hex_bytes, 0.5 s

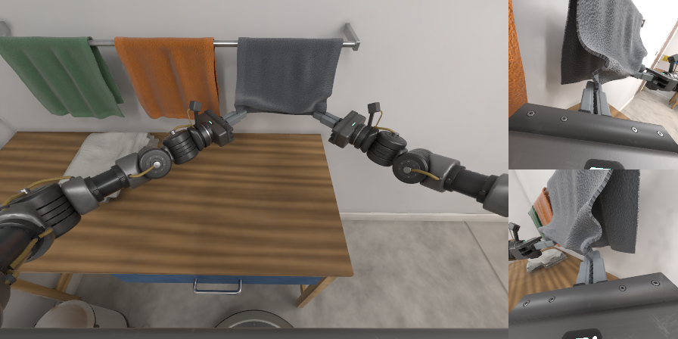R 193 448 558, -74 0 68, 68 0 74, 3. L -39 447 562, 74 0 67, 67 0 -74, 3. Base. Head 0 52. Camera 1520, 0 79 61, 100 0 0

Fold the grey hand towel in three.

BBC60361A800800800FA1BA6A3162C800800800FCB800800800800800
